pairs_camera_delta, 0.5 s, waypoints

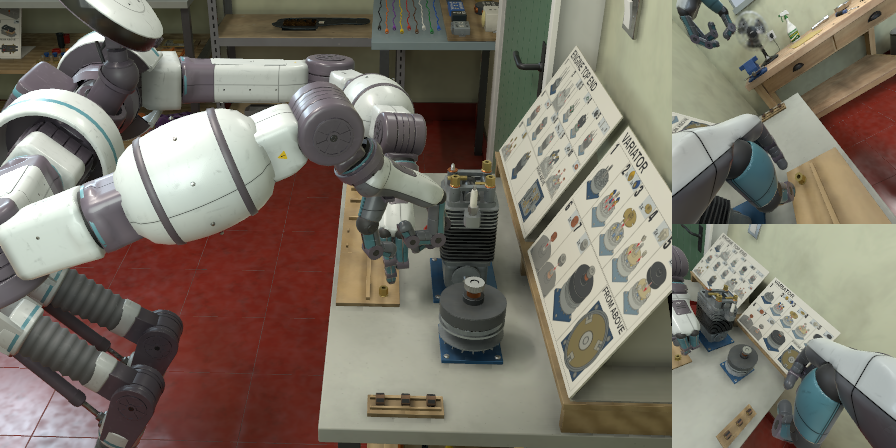R 94 44 1157, 1 87 49, 96 -15 24, 9, tips 24 37 133, 26 79 135, 9 54 93. L 103 82 1554, 1 89 45, -2 -45 89, 11, tips 21 -36 153, 23 -80 155, 9 -54 93. Base. Camera 896, -1 -87 -49

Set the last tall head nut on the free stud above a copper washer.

R: position x=+0 y=-1 z=+0 grip=+1 thumb thumb_x=+0 thumb_y=+0 thumb_z=+0 index index_x=+0 index_y=+0 index_z=+0 middle middle_x=+0 middle_y=+0 middle_z=+0 | L: position x=-11 y=+22 z=+7 rotation rx=-0.3 ry=-14.7 rz=-8.7 grip=+1 thumb thumb_x=+0 thumb_y=+0 thumb_z=+0 index index_x=+0 index_y=+1 index_z=+0 middle middle_x=+0 middle_y=+0 middle_z=+0
